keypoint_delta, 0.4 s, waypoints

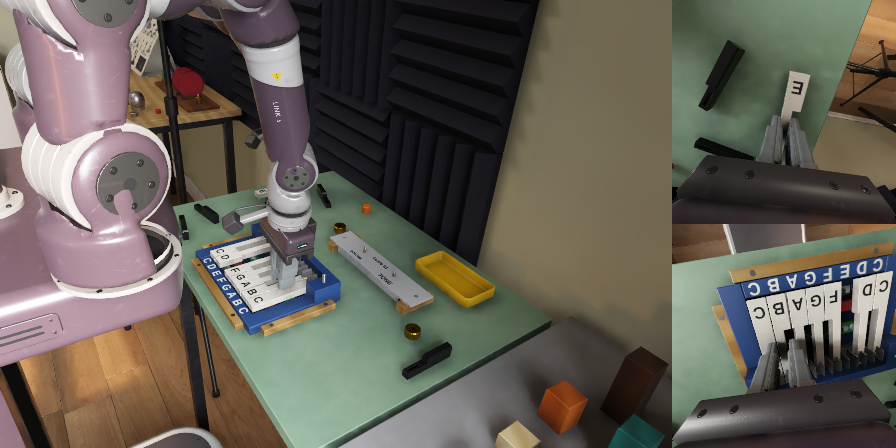R -69 497 665, -9 99 13, -55 -16 82, 17. L -106 519 1069, 0 100 0, -56 0 83, 11. Base. Camera 541, 2 50 86, 100 -5 0

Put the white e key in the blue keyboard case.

R498468508516498471520508474 L499450489502500497497500504 B499500500
